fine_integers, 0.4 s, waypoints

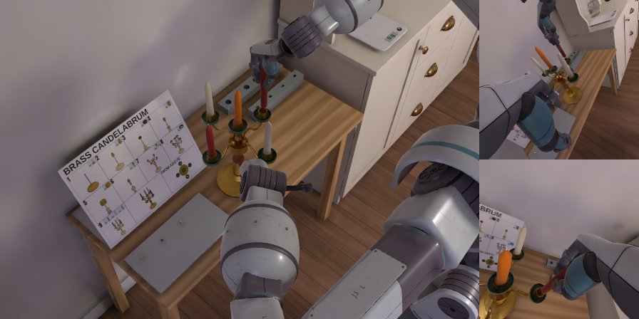R 652 -15 355, -1 4 -100, 96 -26 -2, 8, tips 22 43 153, 30 74 155, 6 69 154. L 417 290 320, 0 0 -100, -82 57 0, 65, tips 22 -15 153, 30 -100 155, 5 -100 155. Base. Camera -68 888 1485, 41 -45 -79, -75 -67 -1
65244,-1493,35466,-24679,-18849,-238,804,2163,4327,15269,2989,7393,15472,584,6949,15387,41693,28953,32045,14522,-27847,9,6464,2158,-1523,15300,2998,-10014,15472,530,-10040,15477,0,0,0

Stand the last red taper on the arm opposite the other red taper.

65052,-1382,35185,-24670,-18848,-227,0,2349,5537,14917,2926,6394,15155,615,6599,15229,41696,28931,32038,14519,-27842,16,6444,2144,-1501,15297,2994,-10033,15473,533,-10044,15473,-1,-12,-1
